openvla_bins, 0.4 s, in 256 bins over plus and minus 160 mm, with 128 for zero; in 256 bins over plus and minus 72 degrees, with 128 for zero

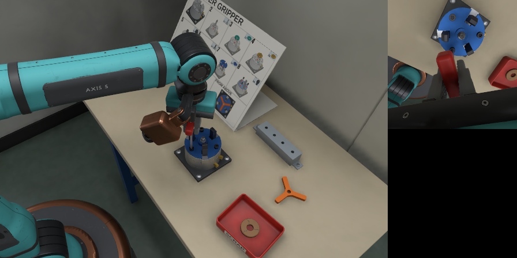R -6 -3 850, 0 62 78, 98 15 -11, 17. Camera 840, 0 -62 -79

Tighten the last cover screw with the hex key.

129 112 109 128 122 120 0
